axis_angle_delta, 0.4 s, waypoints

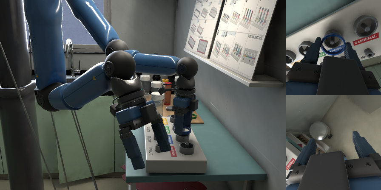R 376 -486 177, 34 -32 -88, -68 -73 0, 94. L 525 -161 102, 0 0 -100, -61 -79 0, 61. Base. Camera 310 -1028 486, 7 96 -28, 100 -7 2

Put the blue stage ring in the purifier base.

right position: 0.0 0.1 0.0
left position: 0.1 0.1 -0.3; rotation: -0.33 0.93 0.17 0.4; gripper: 5.7
base: 0.0 0.0 0.0
